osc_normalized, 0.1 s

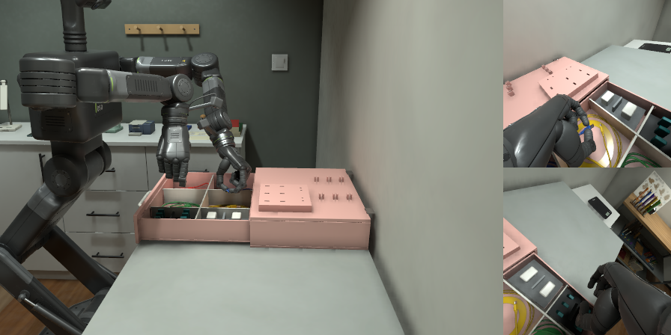R 398 -300 964, -4 26 -96, 17 -95 -26, 15, tips 18 26 107, 17 68 108, 6 44 74, -10 40 66, -21 39 59. L 487 -161 878, -20 -39 -90, -93 38 4, 0, tips 18 -35 107, 19 -55 108, 7 -45 63, -11 -43 56, -22 -42 51. Base. Camera 671 -1286 1324, -10 95 -31, 99 11 0

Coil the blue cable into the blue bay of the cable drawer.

[0.001, 0.002, 0.000, 0.000, 0.000, 0.000, 0.70, 0.000, 0.000, 0.000, 0.000, 0.000, 0.000, 0.000, 0.000, 0.000, 0.000, 0.000, 0.000, 0.000, 0.000, 0.000, -0.005, 0.145, -0.005, 0.021, -0.017, -0.101, 1.00, 0.000, 0.000, 0.000, 0.000, 0.000, 0.000, 0.000, 0.000, 0.000, 0.000, 0.000, 0.000, 0.000, 0.000, 0.000, 0.000, 0.000, 0.000]
